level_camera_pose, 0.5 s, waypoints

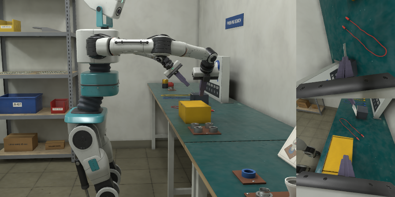R 289 238 1736, -4 81 59, 100 0 7, 0. L 265 236 2171, 69 72 5, -72 70 -5, 0. Base. Camera 393, 0 15 99, 100 0 0
R572559684496581559600500507000 L566559793569572505428570495000 B500500500

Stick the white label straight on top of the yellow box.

L561559744569572505428570495000
